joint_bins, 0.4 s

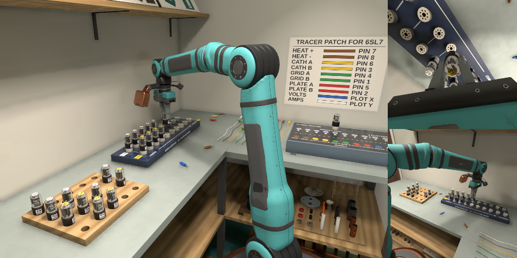R joints 49 8 92 0 80 -98, 504 -512 141, 0 0 -100, -75 66 0, 28. Base. Camera 227 745 514, 11 -94 -33, -99 -11 -2

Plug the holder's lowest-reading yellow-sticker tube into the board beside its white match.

128 130 137 128 117 127 0 128 128 128
